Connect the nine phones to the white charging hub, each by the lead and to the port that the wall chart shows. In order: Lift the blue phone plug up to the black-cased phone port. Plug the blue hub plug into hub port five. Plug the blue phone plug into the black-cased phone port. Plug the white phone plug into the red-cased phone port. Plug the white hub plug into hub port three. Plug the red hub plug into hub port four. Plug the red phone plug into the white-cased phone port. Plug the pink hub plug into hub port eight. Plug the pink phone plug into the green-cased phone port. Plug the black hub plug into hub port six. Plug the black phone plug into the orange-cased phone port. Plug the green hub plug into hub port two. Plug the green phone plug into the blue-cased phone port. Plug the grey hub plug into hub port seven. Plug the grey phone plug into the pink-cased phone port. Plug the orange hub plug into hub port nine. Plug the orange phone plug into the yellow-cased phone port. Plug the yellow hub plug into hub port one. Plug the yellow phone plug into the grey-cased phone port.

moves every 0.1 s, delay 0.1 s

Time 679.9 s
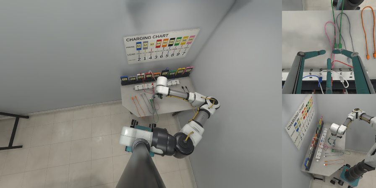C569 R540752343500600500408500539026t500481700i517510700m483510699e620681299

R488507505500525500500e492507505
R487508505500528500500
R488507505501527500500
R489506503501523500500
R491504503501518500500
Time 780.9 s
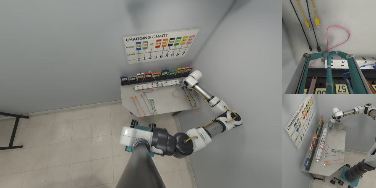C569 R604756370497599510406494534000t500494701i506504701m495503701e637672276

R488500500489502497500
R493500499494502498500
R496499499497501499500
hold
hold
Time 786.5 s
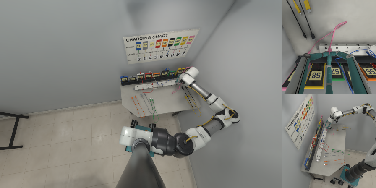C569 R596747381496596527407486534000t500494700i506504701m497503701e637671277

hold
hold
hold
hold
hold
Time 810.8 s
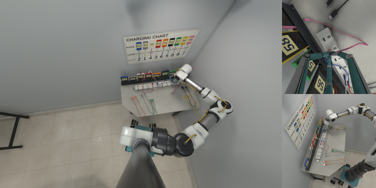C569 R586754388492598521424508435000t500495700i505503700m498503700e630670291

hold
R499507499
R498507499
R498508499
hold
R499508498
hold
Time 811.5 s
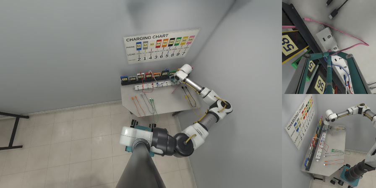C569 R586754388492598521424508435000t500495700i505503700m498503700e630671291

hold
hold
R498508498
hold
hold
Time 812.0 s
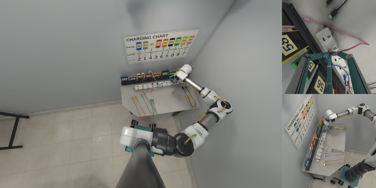C569 R586755388492598521424507435000t500496699i505504700m498503700e630671291

hold
R500505498t500531485i460476475m538476476e500498501
R500503498t500543475i447468459m552468460
R500501498t500544474i446468458m553468458
R499501498t500543475i446468459m552468459
Rt500530483i459475472m539475472
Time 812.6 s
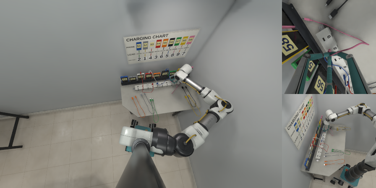C569 R586754388492598520424507435000t500497698i504503700m498503700e630670291

Rt500506495i487491491m511491491
Rt500488501i508504499m490504499
R499501499t500486502i511506500m486506501
Rt500487502i512507501m484506502
Rt500495501i506503501m492504501
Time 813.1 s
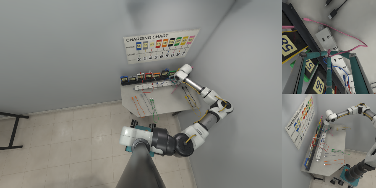C569 R585755387492598520424507435018t500484699i513507699m487507699e630670290

Rt500500501i501500500m499501500
Rt500502500m502499500
Ri499500500
hold
R499498499499504501500
R499497500499509502500
R499495500497516503500
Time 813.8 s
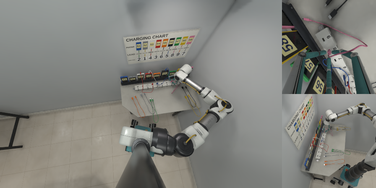C569 R585755387492598520424507436023t500482699i516509699m485509699e630670291

R499495500496522504500
R499494500496525505500
R500494500496526505500
R500493500496526505500
R500492500495526505500
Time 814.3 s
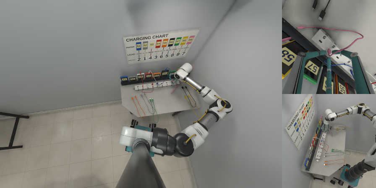C569 R585753387492598517408499462022t500482699i516509699m485509699e629670291

R500491499495525504500
R500488499496523503500
R500484499497521501500e500492502
R500481498498519500500
R501478498498518499500
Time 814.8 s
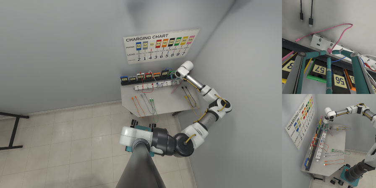C569 R586748387492599514400492501022t500482699i516509699m485508699e629668293

R504478496498518499500
R510478495499517499500
R516480493499515500500
R521483493500514500500
R524487493500514500500
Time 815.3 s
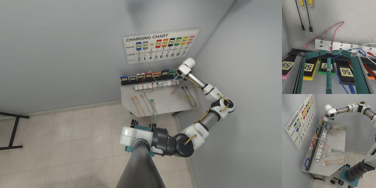C569 R590740386496599514403493524022t500482699i516509699m485509699e630665292

R528496497501513500500
R532505500502513500500
R533513502503512500500
R534516502503512499500
R534516503503512499500e505504490
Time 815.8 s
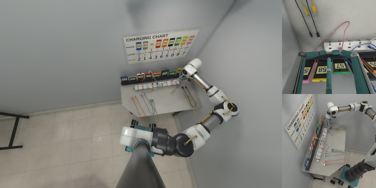C569 R604741385499599516411492544022t500482699i516509699m485509699e634666285

R534516503503512500500
R529514502503510500500
R522510501503508500500
R511505501
hold
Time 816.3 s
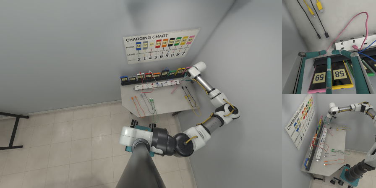C569 R616747387501598520418490556022t500482699i516509699m485509699e635667283

hold
hold
hold
R499501500502502499500t500503500i498499500m502499500
R499505503505505498500t500504500i496498500m504498500
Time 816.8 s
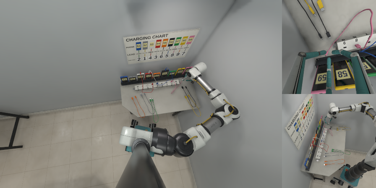C569 R617747387502598521419489557022t500482699i516509699m485509699e635667282

R500511506509508497500t500501500i501500500m500501500
R501514508512511496500t500509497i489494496m511494496
R501517510514512495500t500501500i499499500m501499500
R501518511515513495500t500505498i493496498m506496498
R500519512516512496500t500496501i504502502m496502502
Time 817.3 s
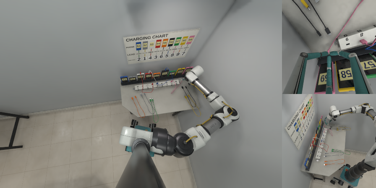C569 R619752391510594532426485565005t500490698i508505697m493504697e636671280

R500517511516512497500
R500514509514509497500t500497502
R499510506511507498500t500499501
R499505504
hold
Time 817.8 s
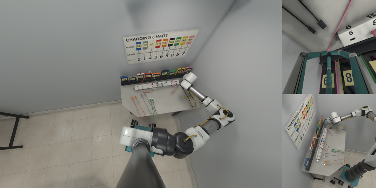C569 R620759397520585548436475572013t500487700i511507699m489506699e635679277

R499499500
hold
hold
R500504503500503500500t500499500m499501500
R502509506499506500500
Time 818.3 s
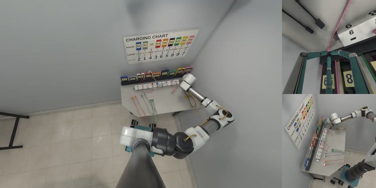C569 R620760397521584550437473572014t500486700i512507699m489506699e635680277

R503514509499507500500
R503515508499506500500e491506513
R502514505499504500500
R500510501
R499507500
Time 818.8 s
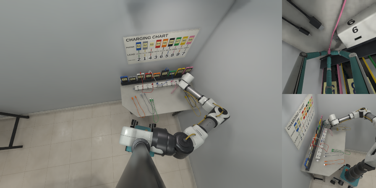C569 R622766400525585547443474578015t500486700i512507699m488507699e632683281

R499505499
hold
hold
R499500499
Rt500504500i497498500m503498500
hold
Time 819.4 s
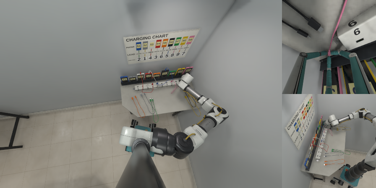C569 R622768401525585547443474578014t500486699i512507699m488507699e631684282

Rt500504500i496498500m503498500
Rt500499500i501500500m503498500
Rm503498500
Rm503498500
Rt500501500i499498500m501500500
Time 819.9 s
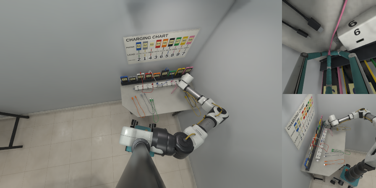C569 R622768401525585547443474578008t500489699i510507699m493504699e631684282

Rt500505499i493495498m506497498
Rt500507498i491494497m508496497
hold
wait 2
R499498499m506496498
R499494499m505497498
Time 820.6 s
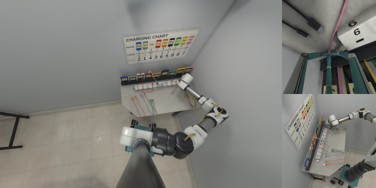C569 R622768401525585547443474578005t500490699i509506699m495503698e631684282

R499487499
R499477499t500506497i492493496
R499475499t500506498i493493497m501499500
R498482499t500505498
hold
